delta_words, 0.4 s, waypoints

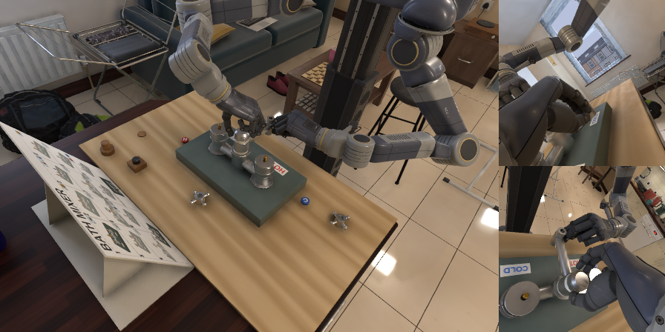R 20 539 626, 2 100 1, 99 -2 12, 41, tips 15 19 125, 24 75 125, 6 75 125, -10 40 66, -21 39 59. L 126 588 697, -60 70 39, 59 71 -39, 0, tips 15 -42 124, 24 -52 125, 6 -50 125, -10 -41 61, -22 -40 55. Base. Camera 713, 5 73 68, 100 -7 0

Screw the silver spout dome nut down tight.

R near 1 cw 1 close 10t500506500i499495500m500495500r500500500l500500499 L right 0 open 1t500496499i499502500m500502499r500501500l500500500 B500500500
